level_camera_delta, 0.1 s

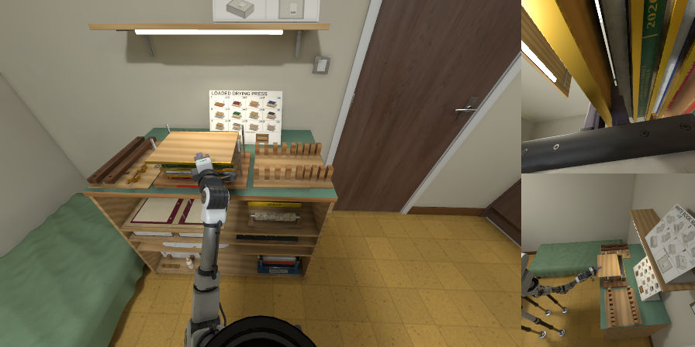R -225 381 565, -43 -1 90, 0 100 1, 10. Base. Head 0 39. Camera 551, 0 63 78, 100 0 0

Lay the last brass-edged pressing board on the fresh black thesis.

R501498499502500501490 B500500500
